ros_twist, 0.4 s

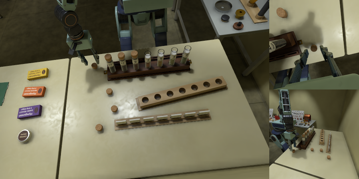R 338 -313 69, 0 1 -100, -1 -100 -1, 52. Base. Camera 868 -79 728, -44 -3 -90, 10 99 -8

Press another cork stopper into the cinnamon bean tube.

twist: {linear: {x: -0.004, y: 0.003, z: -0.070}, angular: {x: 0.00, y: 0.00, z: 0.00}}
gripper: {position: 0.052}
cmd_vel: {linear: {x: 0.000, y: 0.000}, angular: {z: 0.000}}
